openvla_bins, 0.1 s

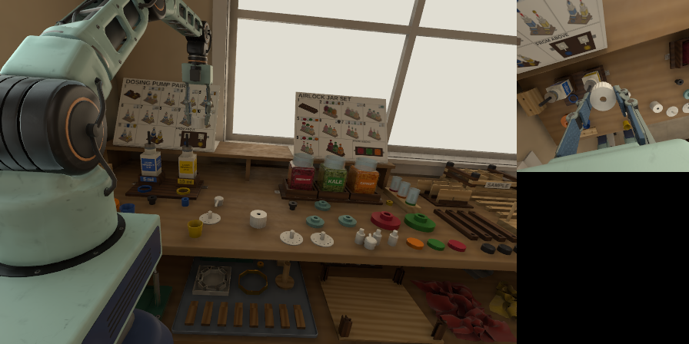R -219 -196 921, -7 94 34, 100 6 4, 50. Base. Camera 1289, 8 -93 -35

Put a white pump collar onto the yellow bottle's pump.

116 138 131 128 128 128 74 128 128 128
